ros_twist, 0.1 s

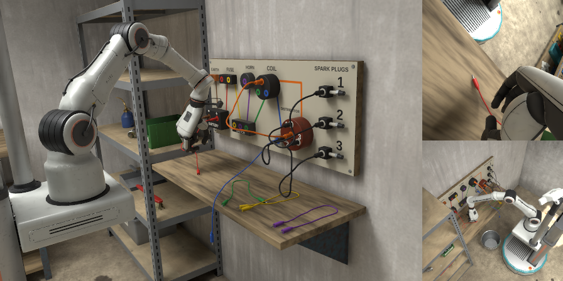R 654 342 864, 48 28 -83, -87 6 -48, 6, tips 24 47 155, 25 87 157, 9 61 105, -14 57 94, -30 56 84. Base. Camera -118 -1049 1315, 49 83 -26, 85 -52 -7

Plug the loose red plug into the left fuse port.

twist: {linear: {x: -0.039, y: -0.021, z: -0.038}, angular: {x: -0.26, y: 0.51, z: -0.51}}
gripper: {position: 0.006}
thumb: {thumb_x: 0.000, thumb_y: 0.000, thumb_z: 0.000}
index: {index_x: 0.000, index_y: 0.000, index_z: 0.000}
middle: {middle_x: 0.000, middle_y: 0.000, middle_z: 0.000}
ring: {ring_x: 0.000, ring_y: 0.000, ring_z: 0.000}
little: {little_x: 0.000, little_y: 0.000, little_z: 0.000}
cmd_vel: {linear: {x: 0.000, y: 0.000}, angular: {z: 0.00}}
